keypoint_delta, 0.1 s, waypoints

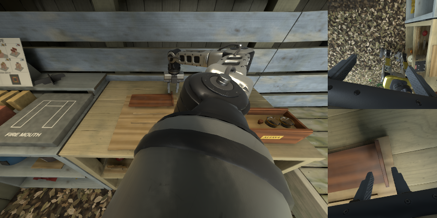R 57 406 590, 0 100 0, 100 0 3, 40. L -390 -8 -215, 0 100 0, 34 0 94, 110. Base. Head -70 44. Camera 498, 0 70 72, 100 0 0

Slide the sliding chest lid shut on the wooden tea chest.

R500542498500500501500500499 L500500500 B500500500 E505500
